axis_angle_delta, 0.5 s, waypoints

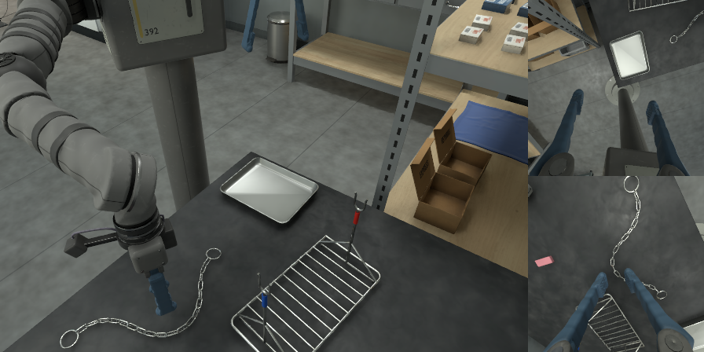R 719 -223 108, 8 0 -100, -100 0 -8, 34. L 380 168 365, 0 0 -100, 0 -100 0, 124. Camera 1127 -221 704, -68 32 -66, 44 90 -1

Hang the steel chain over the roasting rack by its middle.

right position: 1.8 -0.4 -9.2; rotation: -0.06 -0.15 -0.99 7.0
left position: 0.0 0.0 0.0; rotation: -0.90 0.43 -0.02 0.1
